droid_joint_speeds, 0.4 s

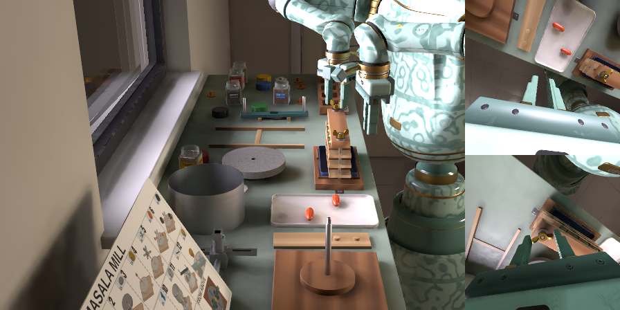R joints 106 33 -104 142 114 -94 113, 286 -109 167, 1 1 -100, -39 92 1, 45. L joints 129 65 -116 123 135 -103 74, 398 293 249, 0 -1 -100, -22 -98 1, 20. Torso joints 321. Base. Camera 1072 1487 774, -26 -88 -40, -95 29 -4

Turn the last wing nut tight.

[-0.01, 0.00, 0.01, 0.00, 0.01, -0.01, -0.07, 0.49, 0.00, 0.00, 0.00, 0.00, 0.00, 0.00, 0.00, 0.82, 0.000, 0.000, 0.000, 0.000]
